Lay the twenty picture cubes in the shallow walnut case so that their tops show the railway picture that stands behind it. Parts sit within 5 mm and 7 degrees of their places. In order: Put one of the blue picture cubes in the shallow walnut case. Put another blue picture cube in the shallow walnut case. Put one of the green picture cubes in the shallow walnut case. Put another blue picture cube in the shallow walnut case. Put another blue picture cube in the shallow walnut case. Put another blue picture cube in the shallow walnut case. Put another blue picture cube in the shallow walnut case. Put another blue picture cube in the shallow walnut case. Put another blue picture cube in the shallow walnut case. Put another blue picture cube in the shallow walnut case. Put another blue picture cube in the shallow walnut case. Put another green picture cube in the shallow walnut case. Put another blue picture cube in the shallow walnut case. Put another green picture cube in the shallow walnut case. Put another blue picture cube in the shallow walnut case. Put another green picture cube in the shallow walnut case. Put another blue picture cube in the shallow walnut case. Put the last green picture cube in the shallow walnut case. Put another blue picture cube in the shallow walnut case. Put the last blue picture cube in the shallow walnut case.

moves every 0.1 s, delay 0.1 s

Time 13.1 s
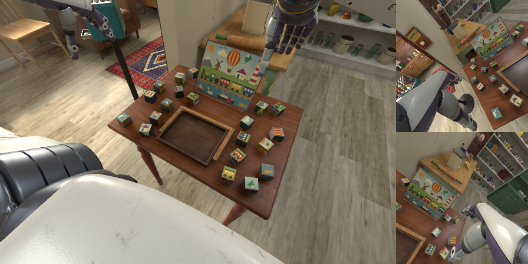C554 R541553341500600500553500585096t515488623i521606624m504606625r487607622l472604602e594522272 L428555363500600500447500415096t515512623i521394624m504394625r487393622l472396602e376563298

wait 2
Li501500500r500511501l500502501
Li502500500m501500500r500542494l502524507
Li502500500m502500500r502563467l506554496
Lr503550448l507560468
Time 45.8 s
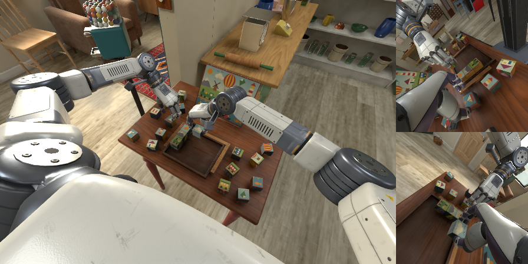C554 R499633351500600500415500552034t515522624i523570626m506571625r490542556l478542551e575580279 L467637374500600500419500559048t515484624i524422625m506422625r490460566l479461559e403570329

L500500500
hold
Rt500514497r500501500
hold
hold
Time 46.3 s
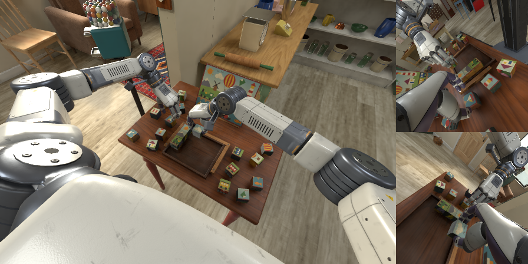C554 R499633351500600500415500552033t515522624i523570626m506571625r490542556l478542551e575580279 L467637374500600500419500559048t515484624i524422625m506422625r490460566l479461559e403570329

R500509501499499500500 L500508500
R499517501 L500516500
R499521501e494507499 L500521500
R499519501 L499520501t500495500i500505500m500505500
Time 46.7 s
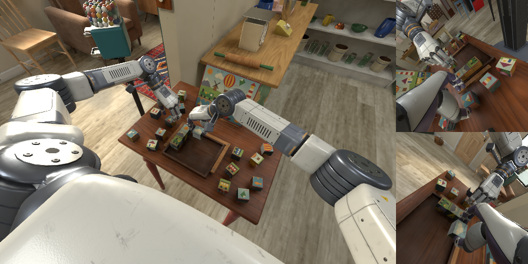C554 R499637351500600499414500552033t514522624i523570626m506571625r490543556l478542551e574582279 L467641374500600500419500559048t515484624i524422625m506422625r490460566l479461559e403571330

R501517501 L500515500
R501517501 L500510500i500505500m500505500
R502514502 L500505500501500500500t500496500i500505500m500505500
R501510502t501511498i500494499m500495499 Li500505500m500505500
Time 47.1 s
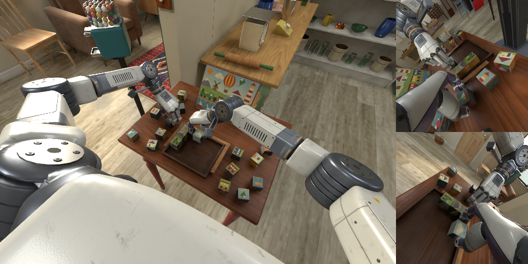C554 R499643351500600499414500552033t514522624i523570626m506571625r490543556l478542551e572584278 L467646374500600500419500559038t515480624i524427625m506427625r490460566l479461559e405574330

R501505502t500504500i500498500m500498500 Lt500501500i500501500m500501500
Rt500499500i500501500m500501500 Lt500495499i500502499m500501499r500500499
Rt500497500i500503500m500503500 Lt501489498i499504499m500503499r500500497l500499498
Rt500496500i500505500m500505500 Lt501485497i499506499m500506498l501500497
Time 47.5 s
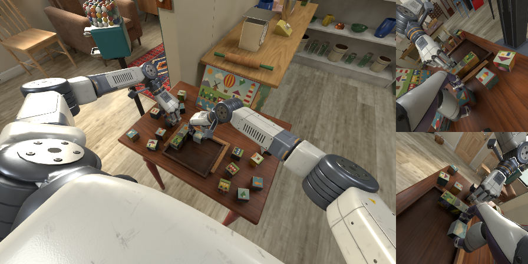C554 R499645352500600500414500552035t514521625i524571626m506571625r490543556l478542551e571585278 L467646374500600500419500559036t515480624i524429625m506429625r490460566l479461559e405574330

Rt500494500i500507500m500507500r500499502l501498502 Lr500500497l501500497
Rt500497500m500508500r500498506l500499502 Lt501486497i499508498m500507498r500500497l501499497
Rm500508500r500498506l501498506 Lr500500497l500500498
Rr500500503l500499503 Lr500500497l500500498
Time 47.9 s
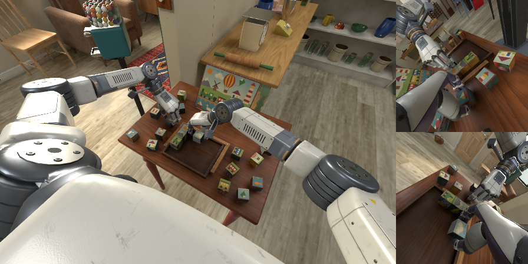C554 R500645352500600500414500552046t514515624i524578626m506576625r490541559l478541552e571585278 L467646374500600500419500559034t515478624i524429625m506429625r490460562l479461556e404574330

Rt501500500i500499500m500506501r500500502l501498503 Lr500500497l500500498
Rr500500502l500499503
Rm501506501 L500495500
R499500501501499501500m501506501r500500502 L500488500r500499498l500499499
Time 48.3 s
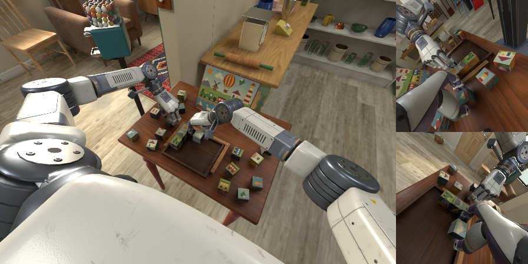C554 R500645352500600500414500552047t515515624i524578626m506577625r490541564l479539558e571586278 L467646374500600500419500559033t515478624i523430625m506430625r490460558l479460553e404574330

R500498500505499508500r500500502l500500501 L500474501e494486500
R501496498510500517500m500506501 L500465499
R503495496513500522500m500503500e528526473 L501467488500499500500r499499499l500499499
R504495497513500522500m499496500e523524474 L503477474
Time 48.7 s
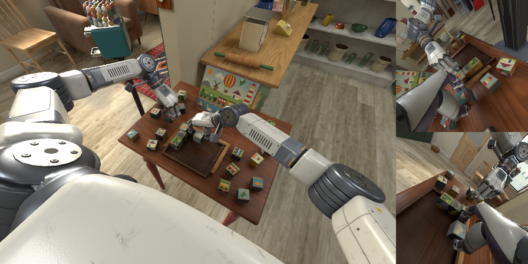C554 R500644352486599508415484551050t515515624i524577626m507583626r490541566l478539559e575589274 L467637374500600501419500559033t515478624i523430625m506430625r490459557l478459552e403570329

R498496501509500515500e509514486 L505483455499497500500
R490499506504500508500m500496500e496503500 L506486442499496500500r500498499
R484499509e489493510 L506493432499496500500
R485501509e487492511 L506500431500496500500
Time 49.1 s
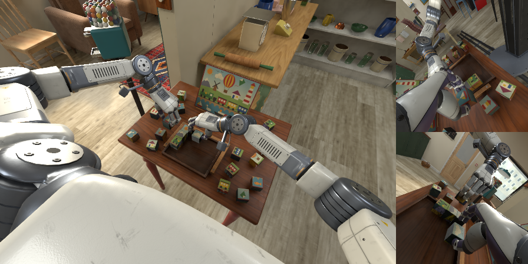C554 R497643353469593518420464548048t515515624i524577626m506579626r490541566l478539559e580595269 L469630357499600500417499556033t515478624i523430625m506430625r490457556l478459551e393562323

R489500507 L506505442500497499500
R494500505 L505507457499497499500
R498496502 L503507474
R500491500500500499500 L502506486
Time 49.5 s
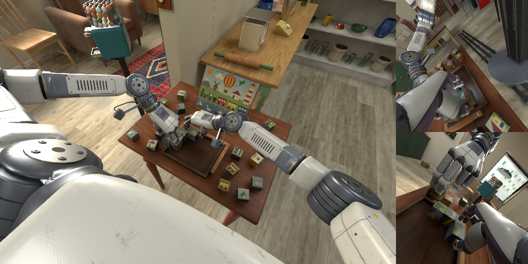C554 R494643356469593518420464548048t515515624i524577626m507578626r490541566l478539559e576593272 L471632336500600500415500552033t515478624i523430625m506430625r490457556l478459551e386555316

R501484499497500494500 L501503495
R503479499494501490500
R512481497494505491500
R525487493496511494500
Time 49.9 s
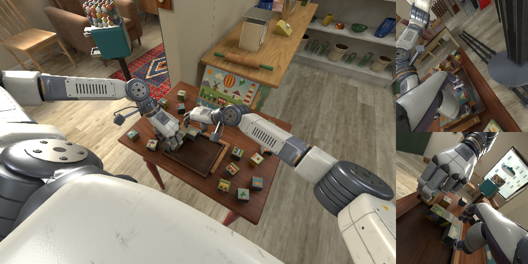C554 R495637355477596514418473550048t515515624i524577626m507578626r490541566l478539559e577587275 L471633334500600500415500552033t515478624i523430625m506430625r490457556l478459551e385554316

R544490489497518496500
R557489487497523496500
R564490484496527496500
R565493484495528496500
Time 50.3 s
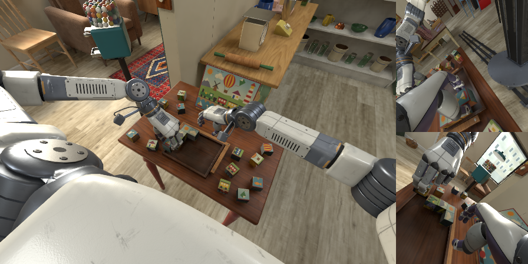C554 R512633351486598514431480569048t515515624i524577626m507578626r490541566l478539559e591579272 L471633334500600500415500552033t515478624i523430625m506430625r490457556l478459551e385554315

R565496484494528497500
R566500485493528497500e532500470
R566503485493528497500e528499471
R566506485494529497500e525499472
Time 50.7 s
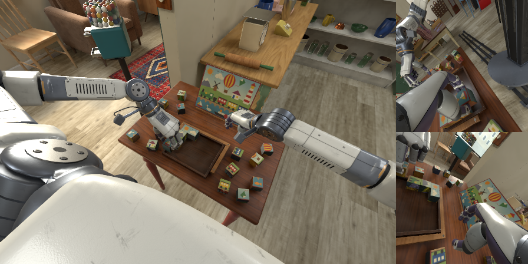C554 R537631344495599510460489591048t515515624i524577626m507578626r490541566l478539559e606578260 L471633334500600500415500552033t515478624i523430625m506430625r490457556l478459551e385554315

R565509485494528498500
R564512485493527499500
R554512488494522499500
R540510491495517499500
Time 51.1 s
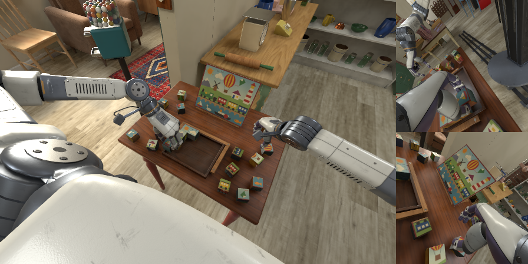C554 R562635339499600503495497600048t515515624i524577626m507578626r490541566l478539559e615578249 L471633334500600500415500552033t515478624i523430625m506430625r490457556l478459551e385554315

R524506495497511500500
R513504497499506500500
hold
hold
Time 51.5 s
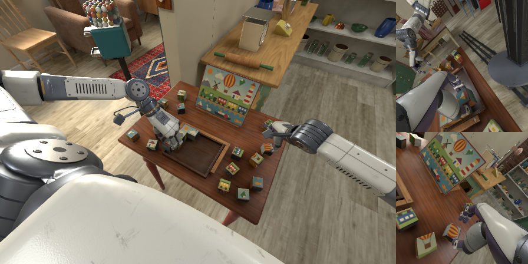C554 R571637336500600500508500600048t515515624i524577626m507578626r490541566l478539559e617579244 L471633334500600500415500552033t515478624i523430625m506430625r490457556l478459551e385554315

R500500500
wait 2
R500508500 L500508500
R500516500 L501516500501500500500
R500521500 L502521502
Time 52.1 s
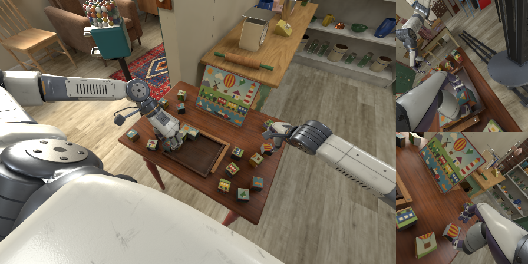C554 R571639336500600500508500600048t515515624i524577626m507578626r490541566l478539559e617580244 L471634334500600500415500552033t515478624i523430625m506430625r490457556l478459551e386554316

R500519501t500506500i500493500m500494500e497506500 L503519504i500507499m499507498
R500515500t500510500 L501518504
R500510500t500505500i500493500m500494500 L500517502
R500505499t500504500m500495500 L498514502
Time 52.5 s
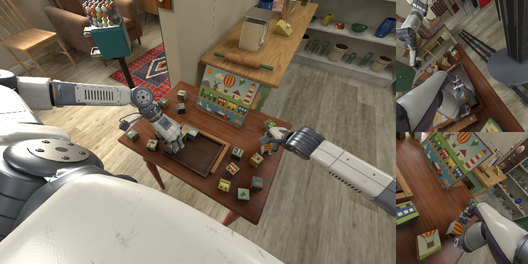C554 R571645336500600500508500600036t515521625i524572626m507573626r490541566l478539559e616582244 L472642335500600500415500552033t515478624i524430625m506430625r490457556l478459551e387558317

R500503500t500503499i500495499m500497499 L497509502t501489498i499505499m500505499
Rt501510498i499493498m500496498r500500497l501501498 L498505502t500496500i500502500m500502500
Rt501515497i499492498m499495498l501501497 Lt500501500i500499500m500499500
Rt501515497r500500497 Lt500503500i500497500m500497500
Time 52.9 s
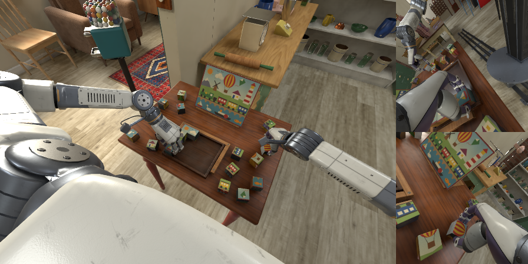C554 R571646336500600500508500600034t515521624i524570626m507571625r490541564l479539558e616583244 L471645336500600500415500552035t515479624i524429626m506429625r490457556l478459551e388560318

Rt501516496i499492498m500494498r500500497l501501498 Lt500505500i500495500m500495500
Rt501515497l501501498 Lt500505500i500494500m500494500r500502504l500501501
Ri499491498r500500497l500500498 Lt500503500l501502505
Rl500500498 Lr500502507l500501504
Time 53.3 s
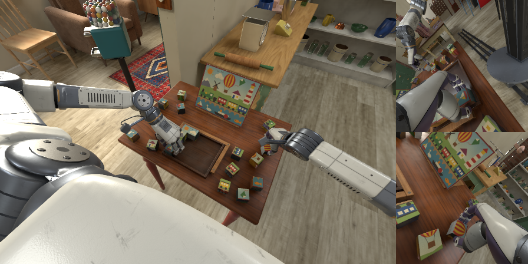C554 R571646336500600500508500600033t515522624i524570625m507570625r490541561l479540555e616583244 L471645336500600501415500552046t515484624i524423626m506423625r490458558l478459552e388560318

R500500500r500501497l500500498 Lr500500504l500501503
R500495500 Lr500500502l500500502
R500488500t502515497r500501498l500501498 L500499500r500500502
R500474500 L500494500l501500502
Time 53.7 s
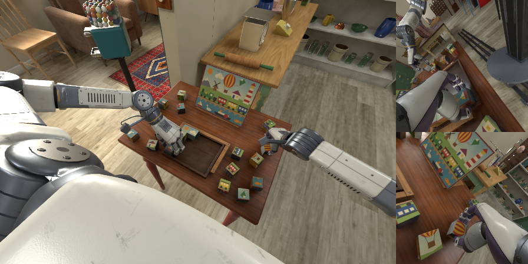C554 R571645336500600500508500600033t515522624i524570625m507570625r490541558l479540553e616583244 L471645336500600500415500552047t515484624i524422626m506422625r490459563l478461556e388560318

R498464500500498500500r499501498 L500488500r500500502
R488467502500494500500 L500480500r500500502l500500502
R475479504499488500500 L500477502l500500502
R457486506499479500500e491489521 L501480513501499499500r500501501
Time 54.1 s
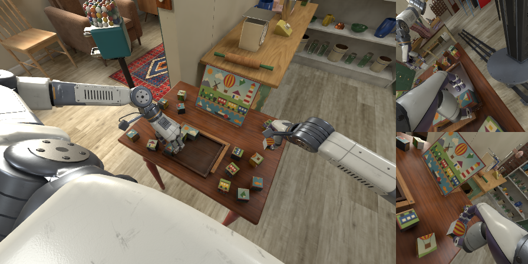C554 R569634337500600500503500600033t515522624i524570626m507570625r490542556l478541551e618578245 L471640336500600501415500552047t515485624i524422626m506422625r490459565l478461559e387558317

R444486509500472500500e486487528 L502486528502497499500
R436487510500468500500 L503489548503495498500
R434491510500467500500 L504489561504494497500
R434495510500467500500 L504491569505493497500
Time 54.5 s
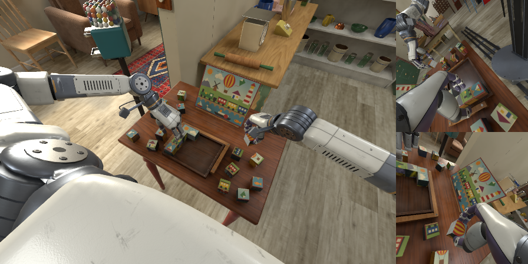C554 R548630340501600500468501595033t515522624i524570626m507570625r490542556l478541551e613574255 L472634348502600504412500548047t515485624i524422626m506422625r490460566l478461560e388558318

R434500510500467501500 L505493571506493497500
R434504509500467501500 L505496572507493498500e525517521
R436508509500468501500 L506498573507493498500
R447509508500473500500 L506502572507493498500
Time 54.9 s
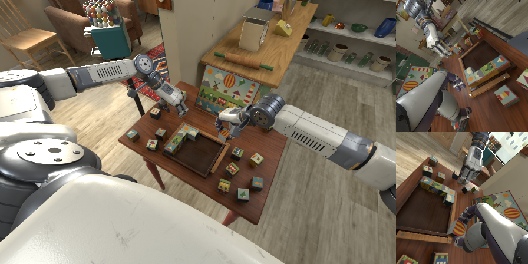C554 R522630343500600499431501572033t515522624i524570626m507570625r490542556l478541551e600574268 L474632375505599511408500540047t515485624i524422626m506422625r490460566l478461560e395565325

R460509506500480500500 L505505572507493498500
R476506503501488500500 L505508571507493498500
R487504501501493501500 L505511569507493498500
L505511557506494499500
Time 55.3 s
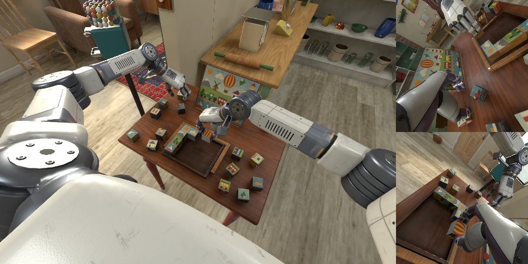C554 R508633345501600500415501553033t515522624i524570626m507570625r490542556l478541551e586576276 L476634403507598519405501532047t515485624i524422626m506422625r490460566l478461560e411572334

L504510544505495500500
L502506527504497500500
L501504514
L500501506
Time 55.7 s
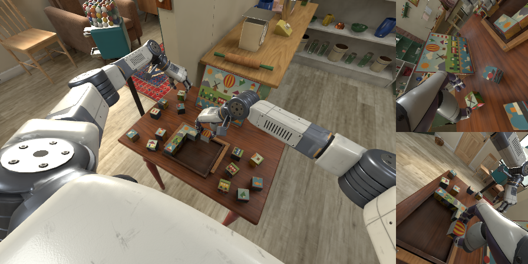C554 R507633346500600500414500552033t515522624i524570626m507570625r490542556l478541551e585577276 L477637418507597524404501526047t515485624i524422626m506422625r490460566l478461560e427576341

hold
R500500500
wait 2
R499502501500501500500m499495499r500501500l500501500
R498504502500502500500 L500501500
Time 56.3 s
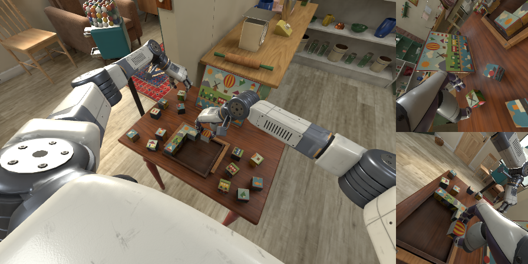C554 R508633346500600500414500552033t515522624i524570626m507570625r490542556l478541551e585577276 L477637419507597525404500526047t515485624i524422626m506422625r490460566l478461560e429576341

R498509502
R499514501e496503502 L500502500
R500517500e496505500 L500509500e502500501
R501517501500501500500 L500517500
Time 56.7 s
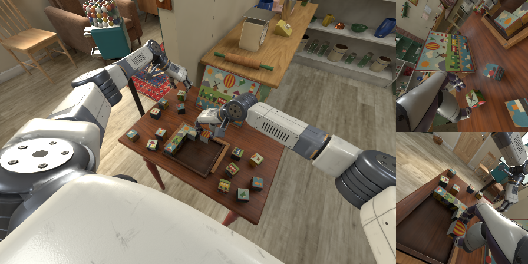C554 R507636346500600500415500553034t515522624i524570626m506571625r490543556l478542551e584578276 L477637419507597525404500526047t515485624i524422626m506422625r490460566l478461560e429576341

R501517501 L501521500
R501517502 L501520500t500495500i500505500m501505500
R501514502 L500515500
R502509502t502512498i499493499m500496499 L500510500t500495500i500506500m500505500
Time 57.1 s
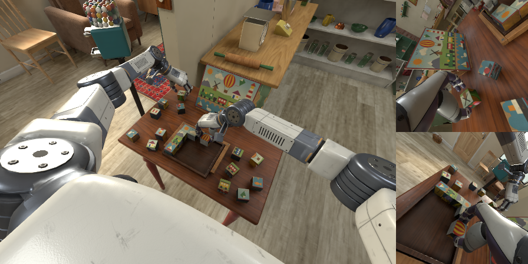C554 R507642347500600500416500554034t515522624i524570626m506571625r490543556l478542551e583581276 L478644419507597525404500526045t515484624i524423626m506423625r490460566l478461560e432578342

R501505502t501504500i500498500m500499500 L499505500t500496500i500506500m500505500
Rt500499500i500501500m500501500 L500502500t500496500m500505500
R500501500t500497500i500503500m500503500 Lt500498500i499502500m500501500
Rt500495500i500505500m500506500 Lt501492499i499503499m500502499r500500498l501500499
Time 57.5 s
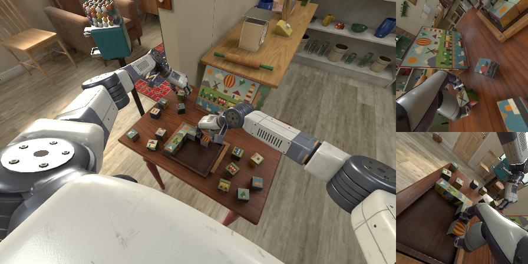C554 R508645347500600500416500554035t516520625i524570626m506571625r490543556l478542551e582582276 L478647419507597525404500526035t515480625i524430626m507429626r490460566l478461560e434579342

Rt500494500i500507500m500507500r500498503l501498503 L500501501t501486497i499505498m500504498r500500497l501500497
Rt500497500m500507500r500497504l500499503 Lt501485497i499506498m500505498r500500497
Rm500507500r500498507l500499504 Lt501485497i499508499m499507498r500500497l501500497
Rt500501500 Li499509499r500500497
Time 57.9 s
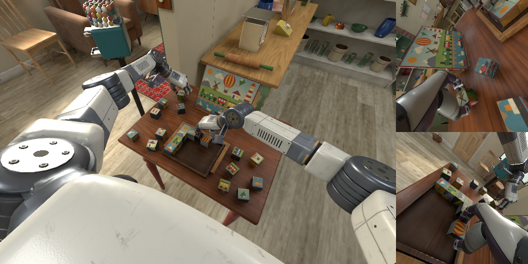C554 R508645347500600500416500554047t515515625i524578626m506575625r490541559l478541553e582582275 L478647420507597525404500526034t515478624i524429625m507429625r490460563l479461557e434579342

Rr500500504 Lr500500497l500500498
R499499501501500501500i500499500m500506501l500500502 L500500500m500507498r500500497l500500498
R500498500505499508500r500500502 L499495500
R502496499510499517500m500507501 L499488500r500499498l500499498
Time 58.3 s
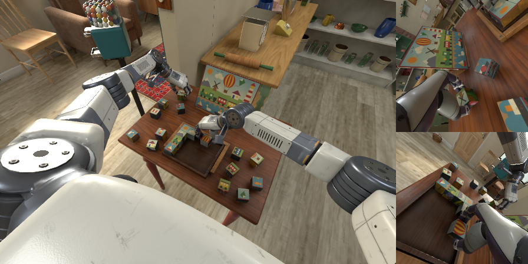C554 R508645347500600500416500554047t515516625i524578626m506576625r490540564l478541556e582582275 L478647419507597525404500526033t515478624i523430626m506430625r490460560l479460554e434579342

R504495497514500522500l501500501 L500474500
R504495497514500522500 L501464499500501500500
R498497501510500515500m500497500 L501469490500506500500r500499498l500499498
R490499506m500495500l500499501 L501481480500513500500
